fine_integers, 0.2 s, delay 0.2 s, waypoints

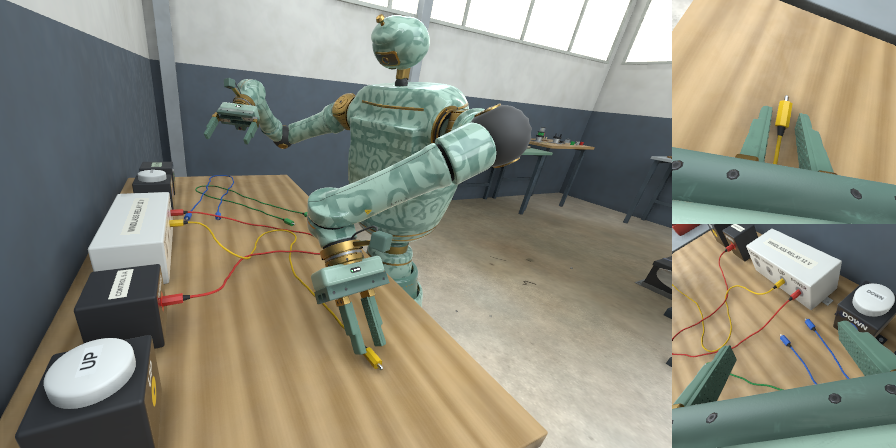R 531 -232 213, 58 58 -57, 71 -71 1, 110. L 549 455 27, 6 68 -73, 100 -8 0, 26. Base. Camera 821 693 369, -56 -72 -40, -81 58 10
53072,-23175,21276,-23205,-9706,-12124,11000,54927,45549,2671,-18619,-17173,-7438,2648,0,0,0

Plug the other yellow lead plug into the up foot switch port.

53073,-23207,21269,-23202,-9705,-12129,11000,55078,46322,2013,-18819,-17119,-7467,2648,40,-12,-7
